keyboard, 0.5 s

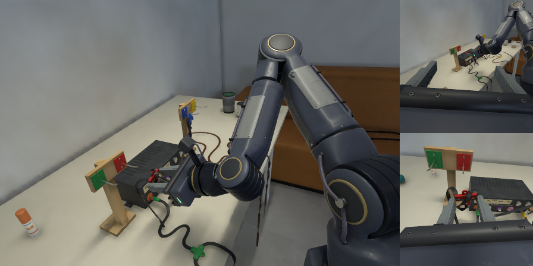R -129 349 412, -81 35 46, 43 -17 89, 39. L 13 177 -64, -30 7 95, 94 22 28, 110. Camera 1315, -4 49 87, 100 8 0

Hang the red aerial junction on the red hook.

R> a12 r15 k5 e1 j7 x10
